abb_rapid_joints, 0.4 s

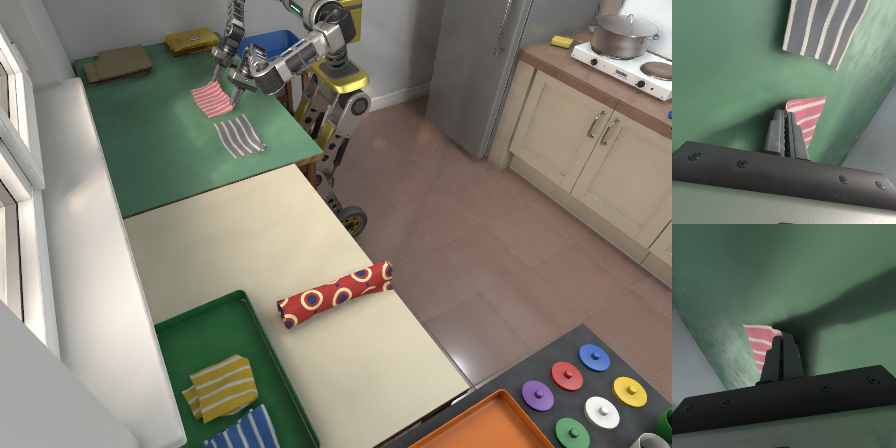R joints 70 71 -105 133 24 -61 -8, 395 -251 31, 58 2 -82, -82 -2 -58, 2. L joints 70 8 -102 109 32 -94 17, 391 -34 30, 58 1 -82, 82 2 58, 3. Torso joints 375. Base. Camera 765 1511 919, -33 -61 -72, -88 48 0
T_ROB_R: MoveAbsJ [70.4,70.8,-105.0,133.0,24.0,-60.9,-8.0], vmax, fine, tool0;
T_ROB_R: g_MoveTo 2.2;
T_ROB_L: MoveAbsJ [69.6,8.0,-101.9,109.4,32.2,-94.0,17.4], vmax, fine, tool0;
T_ROB_L: g_MoveTo 2.8;
Set_torso [374.9];
Set_base [0.0,0.0,0.0];

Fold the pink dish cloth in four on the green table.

T_ROB_R: MoveAbsJ [68.2,71.4,-105.8,133.5,19.8,-60.3,-5.8], vmax, fine, tool0;
T_ROB_R: g_MoveTo 0.0;
T_ROB_L: MoveAbsJ [68.5,7.4,-103.3,109.8,30.4,-94.6,18.8], vmax, fine, tool0;
T_ROB_L: g_MoveTo 5.7;
Set_base [-0.1,0.0,0.0];
